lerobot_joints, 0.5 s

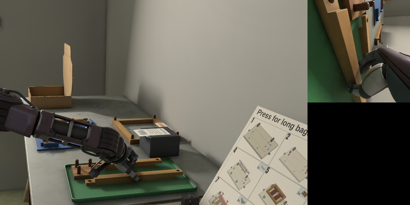R joints 62 68 -78 50 148 -49 -137, 553 -485 19, 64 -18 -75, 28 96 0, 29, tips 13 18 104, 19 60 105, 5 60 105, -8 34 55, -18 33 50. Torso joints 592. Base. Camera -7 -1376 474, 56 80 -22, 83 -56 5
{"j1.pos": 61.8, "j2.pos": 67.9, "j3.pos": -78.0, "j4.pos": 50.0, "j5.pos": 147.5, "j6.pos": -49.3, "j7.pos": -137.4, "grip.pos": 36, "thumb_x.pos": 12.7, "thumb_y.pos": 18.3, "thumb_z.pos": 104.0, "index_x.pos": 19.3, "index_y.pos": 59.5, "index_z.pos": 104.5, "middle_x.pos": 5.5, "middle_y.pos": 60.4, "middle_z.pos": 105.1, "ring_x.pos": -8.3, "ring_y.pos": 33.6, "ring_z.pos": 55.5, "little_x.pos": -17.6, "little_y.pos": 33.1, "little_z.pos": 49.8, "t1.pos": 592.2, "forward.pos": 0.0, "left.pos": 0.0, "turn_left.pos": 0.0}

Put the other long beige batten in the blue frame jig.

{"j1.pos": 61.7, "j2.pos": 67.8, "j3.pos": -78.0, "j4.pos": 49.6, "j5.pos": 147.6, "j6.pos": -49.4, "j7.pos": -137.5, "grip.pos": 8, "thumb_x.pos": 12.8, "thumb_y.pos": 26.1, "thumb_z.pos": 103.1, "index_x.pos": 19.3, "index_y.pos": 53.6, "index_z.pos": 104.4, "middle_x.pos": 5.5, "middle_y.pos": 53.2, "middle_z.pos": 104.2, "ring_x.pos": -8.4, "ring_y.pos": 33.6, "ring_z.pos": 55.5, "little_x.pos": -17.3, "little_y.pos": 33.1, "little_z.pos": 49.8, "t1.pos": 592.1, "forward.pos": 0.0, "left.pos": -0.1, "turn_left.pos": 0.0}
